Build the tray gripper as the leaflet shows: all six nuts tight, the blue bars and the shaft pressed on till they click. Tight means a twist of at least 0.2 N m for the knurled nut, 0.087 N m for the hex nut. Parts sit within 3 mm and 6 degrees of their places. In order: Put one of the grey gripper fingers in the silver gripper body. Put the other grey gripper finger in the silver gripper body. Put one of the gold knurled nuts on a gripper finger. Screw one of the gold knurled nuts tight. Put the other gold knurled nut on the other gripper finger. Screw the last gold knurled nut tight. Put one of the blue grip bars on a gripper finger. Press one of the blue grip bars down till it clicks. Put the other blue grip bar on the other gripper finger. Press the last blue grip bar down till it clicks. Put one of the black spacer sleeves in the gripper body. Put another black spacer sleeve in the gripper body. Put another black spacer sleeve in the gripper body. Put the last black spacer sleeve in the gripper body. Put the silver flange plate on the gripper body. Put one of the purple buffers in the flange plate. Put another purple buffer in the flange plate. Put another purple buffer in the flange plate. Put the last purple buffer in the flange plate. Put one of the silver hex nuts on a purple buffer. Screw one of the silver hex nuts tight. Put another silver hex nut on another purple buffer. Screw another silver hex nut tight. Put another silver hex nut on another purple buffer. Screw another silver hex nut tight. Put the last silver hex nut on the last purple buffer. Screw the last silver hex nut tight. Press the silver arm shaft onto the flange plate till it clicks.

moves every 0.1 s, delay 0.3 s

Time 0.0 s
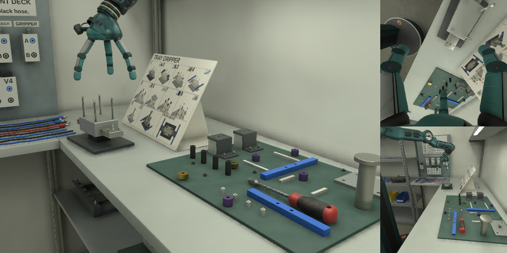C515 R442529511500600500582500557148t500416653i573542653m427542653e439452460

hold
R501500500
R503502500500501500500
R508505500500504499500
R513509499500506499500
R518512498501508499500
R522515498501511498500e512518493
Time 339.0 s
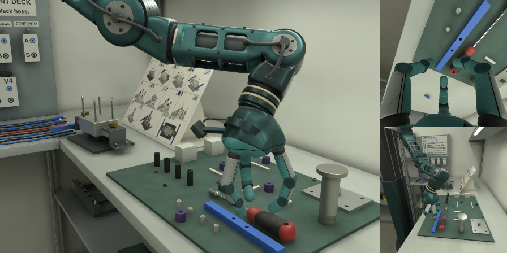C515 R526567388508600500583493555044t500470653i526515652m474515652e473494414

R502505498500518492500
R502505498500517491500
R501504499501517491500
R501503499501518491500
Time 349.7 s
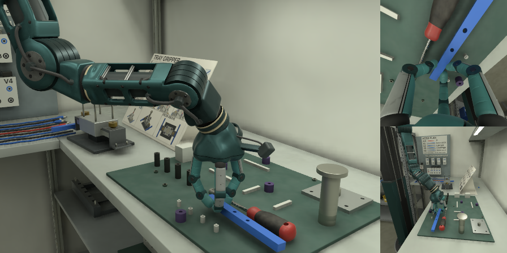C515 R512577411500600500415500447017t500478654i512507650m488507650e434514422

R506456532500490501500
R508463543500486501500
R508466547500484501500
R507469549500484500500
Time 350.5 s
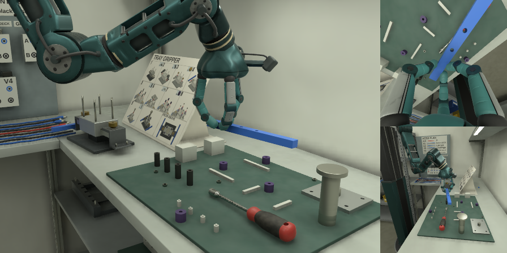C515 R516542433500600500431500428016t500478654i512507650m488507650e443511427

R488477549500481500500
R474483544500481499500
R463489540501481498500
R455495534502482498500
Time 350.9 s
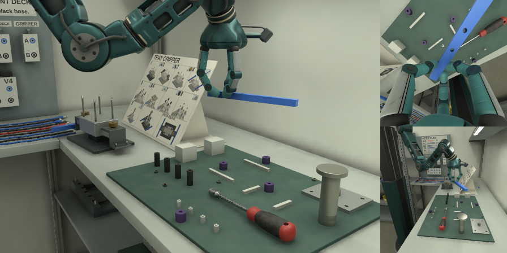C515 R517530453500600500451500413016t500478654i512507650m488507650e452506434

R451498531502482497500
R450500530502482496500
R450502530503482496500
R450504528502481497500
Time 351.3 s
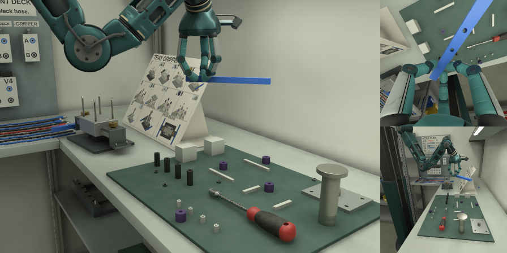C515 R504525471503600501476501403016t500478654i512507650m488507650e447508441

R450506526502481499500
R451509522501481500500
R452512519501481500500
R453515516500480500500
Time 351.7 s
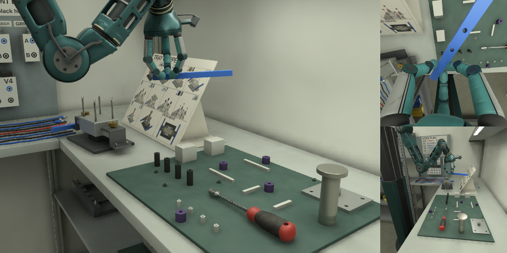C515 R483526483508600505503505400016t500478654i512507650m488507650e434514443

R454517514500480500500
R455518512499480501500
R456519512498481502500
R460525511497483503500
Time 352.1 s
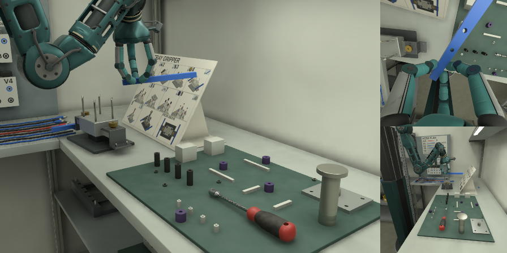C515 R463530492507599507530505405016t500478654i512507650m488507650e423517442

R465532510497485503500
R478540506497490502500
R490545503498495502500
R497547501498499502500
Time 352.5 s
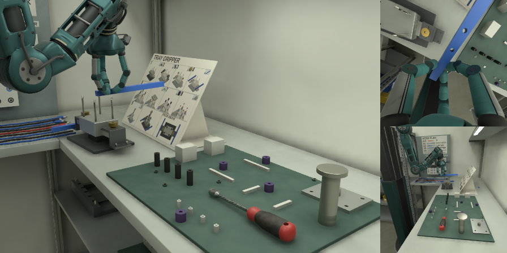C515 R445539497504600506555503416016t500478654i512507650m488507650e414518439

R500545500498500501500
R500538500
R500528500500500500500
R500515500500500500500
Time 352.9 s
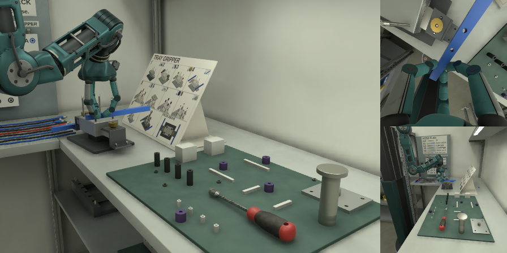C515 R439557499500600502562501422016t500478654i512507650m488507650e410519435

R500505499
hold
hold
R503506500505498502500
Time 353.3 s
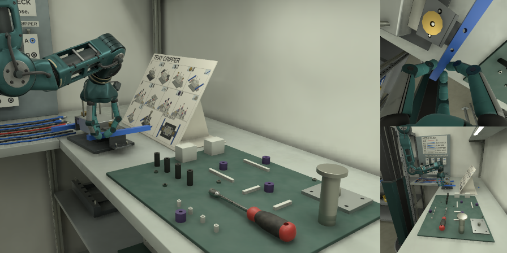C515 R439569499500600500562500422016t500478654i512507650m488507650e409519434

R504512499509496503500
R503514498507497503500
R501512499503499501500
R501509500
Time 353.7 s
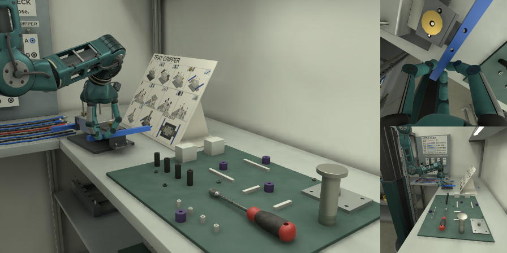C515 R439570499499600502563502423016t500478654i512507650m488507650e408519433

R500507501
R500504501
hold
hold
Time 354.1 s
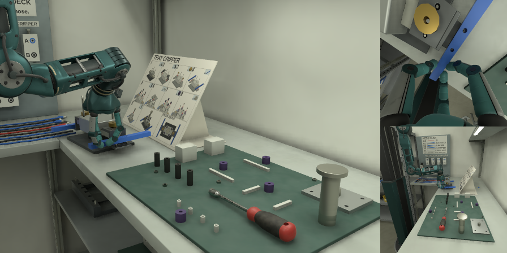C515 R440575498496600509565509425016t500478654i512507650m488507650e408519432

R500501499
R500502500
R500503500
R500502500
hold
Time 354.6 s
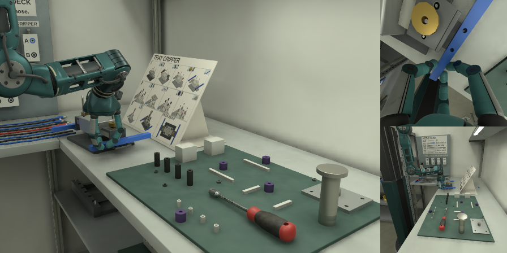C515 R440577499496600509565509425016t500478654i512507650m488507650e408519433

hold
R500500500
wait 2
Rt500512494i495497496m505497496
Rt500501497i506503500m494503500
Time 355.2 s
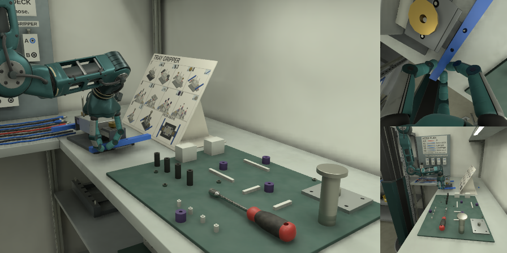C515 R440578498496600508565509425016t500478654i512507650m488507650e408519432

Rt500493498i514508502m486508502
Rt500492499i515509503m485509503
Rt500492500i513508503m486508503
Rt500497500i505503501m495503501
hold
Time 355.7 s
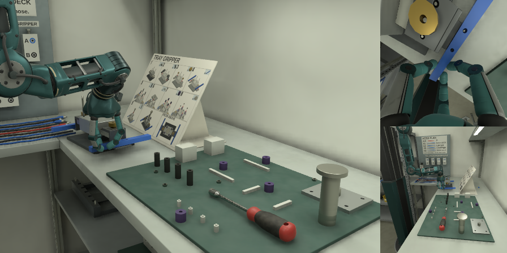C515 R440578499496600509565509425024t500476652i516509650m484509650e408519433

hold
hold
hold
R500492500499500500500
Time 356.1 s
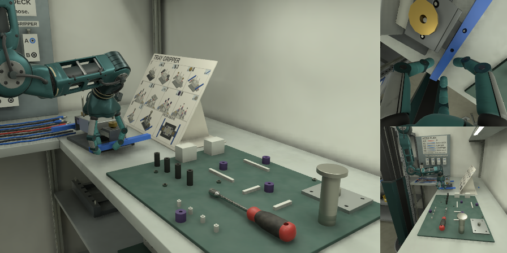C515 R440578499497600509565509425046t500469652i527516653m473516653e408519433

R500484501498499499500
R502484504498494498500
R504489506498488498500
R505494509498484499500
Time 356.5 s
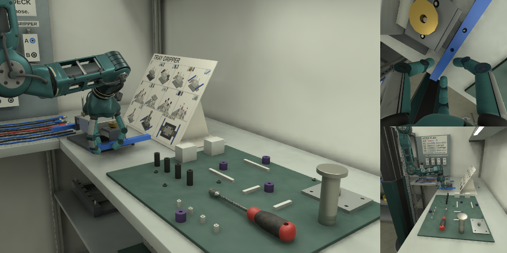C515 R440577498496600508565508425046t500469652i527516652m473516653e408519433

R506497510498482499500
R506499510497482499500
R506500510497482498500
R505501509498483499500
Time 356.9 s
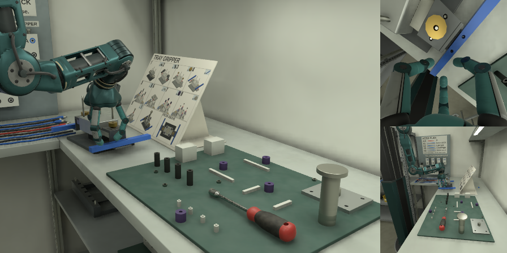C515 R441572501498600505575505435046t500469652i527516652m473516653e411519437

R505502507498485499500
R503505504499490500500
R501508502
R500508500
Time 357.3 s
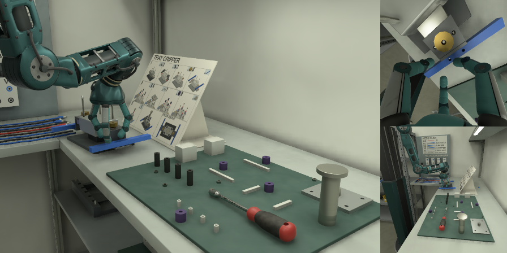C515 R443572505500600501590501456046t500469652i527516652m473516653e418517445

R500506500
R500506499
R500507499i500500501
R499507499
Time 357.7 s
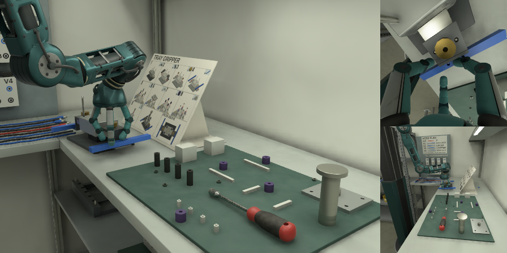C515 R444574506499600500593501464045t500469652i527515652m473516653e420517448

hold
hold
R498497498t500502500i501500502m503498499
R498486498t500504501i499499502m505497500
